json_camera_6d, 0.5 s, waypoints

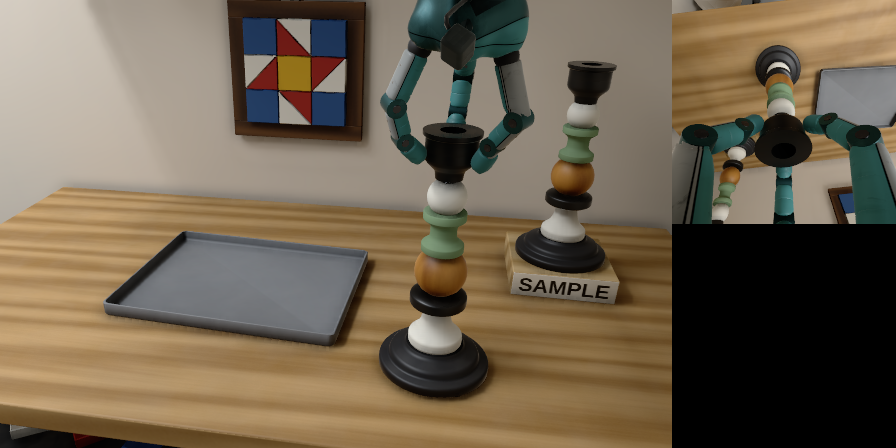R 105 -74 547, -1 81 58, -70 -42 57, 48, tips 0 -33 152, 27 16 152, -27 16 153. Base. Camera 1249, 1 -91 -40
{"arm": {"position": [0.105, -0.074, 0.547], "rotation": [-0.712, 0.403, -0.575, -0.702, -0.422, 0.573], "gripper": 0.048, "thumb": [0.000, -0.033, 0.152], "index": [0.027, 0.016, 0.152], "middle": [-0.027, 0.016, 0.153]}, "base": [0.000, 0.000, 0.000]}

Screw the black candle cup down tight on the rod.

{"arm": {"position": [0.106, -0.074, 0.548], "rotation": [0.250, 0.524, -0.814, -0.949, -0.033, -0.313], "gripper": 0.052, "thumb": [0.000, -0.034, 0.153], "index": [0.029, 0.017, 0.152], "middle": [-0.030, 0.017, 0.153]}, "base": [0.000, 0.000, 0.000]}
